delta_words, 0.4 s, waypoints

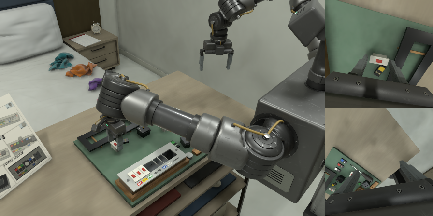R 231 596 1134, 0 100 0, 99 0 12, 110. L -188 798 864, 0 100 0, -66 0 75, 58. Base. Camera 848, 0 59 81, 100 0 0

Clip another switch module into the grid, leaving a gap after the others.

R right 0 L left 1 down 1 close 40 B500500500
